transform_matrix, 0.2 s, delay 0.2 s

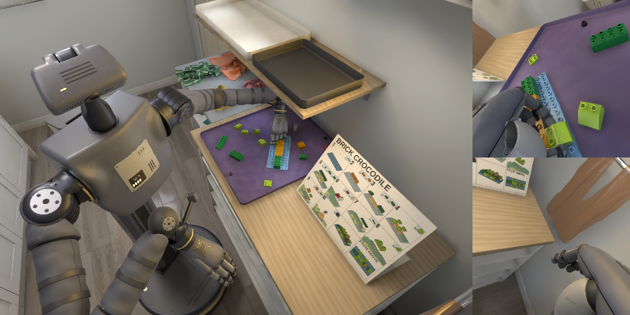R 420 -74 204, 0 0 -100, 99 15 0, 96, tips 15 -12 123, 21 106 124, 4 106 125, -13 107 122, -28 104 102. L 271 608 32, 0 0 -100, -35 94 0, 17, tips 15 -24 124, 15 -67 125, 7 -45 63, -10 -43 56, -22 -42 51. Base. Camera 676 -265 976, -40 54 -74, 85 53 -7
right matrix: -0.148 0.989 0.000 0.420 0.989 0.148 -0.005 -0.074 -0.005 -0.001 -1.000 0.204; gripper: 0.096; thumb: 0.015 -0.012 0.123; index: 0.021 0.106 0.124; middle: 0.004 0.106 0.125; ring: -0.013 0.107 0.122; little: -0.028 0.104 0.102
left matrix: -0.938 -0.347 -0.004 0.271 -0.347 0.938 -0.002 0.608 0.004 -0.001 -1.000 0.032; gripper: 0.017; thumb: 0.015 -0.024 0.124; index: 0.015 -0.067 0.125; middle: 0.007 -0.045 0.063; ring: -0.010 -0.043 0.056; little: -0.022 -0.042 0.051
base: 0.000 0.000 0.000

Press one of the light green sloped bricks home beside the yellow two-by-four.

right matrix: -0.148 0.989 0.000 0.419 0.989 0.148 -0.004 -0.075 -0.004 0.000 -1.000 0.204
left matrix: -0.923 -0.384 -0.007 0.271 -0.384 0.923 -0.001 0.608 0.007 0.002 -1.000 0.050; gripper: 0.028; thumb: 0.015 -0.016 0.124; index: 0.015 -0.076 0.125; middle: 0.007 -0.043 0.069; ring: -0.010 -0.041 0.060; little: -0.021 -0.040 0.054
base: 0.000 0.000 0.001
